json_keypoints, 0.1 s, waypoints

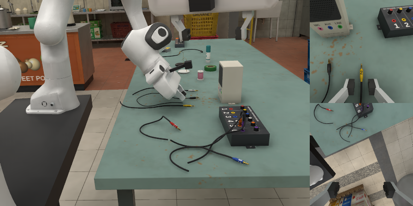R 527 -383 336, 11 9 -99, 87 -49 5, 80. L 552 121 46, 67 -16 -73, -24 -97 0, 24. Camera 405 -872 407, 4 93 -36, 100 -6 -4
{"right": {"points": [513.9, -393.7, 454.7, 483.7, -358.4, 333.3, 570.5, -407.8, 338.5]}, "left": {"points": [472.3, 140.8, 133.1, 547.2, 99.9, 46.0, 557.6, 142.3, 45.9]}}

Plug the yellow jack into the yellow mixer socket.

{"left": {"points": [474.6, 139.8, 124.8, 549.8, 98.8, 37.9, 560.2, 141.3, 37.8]}}
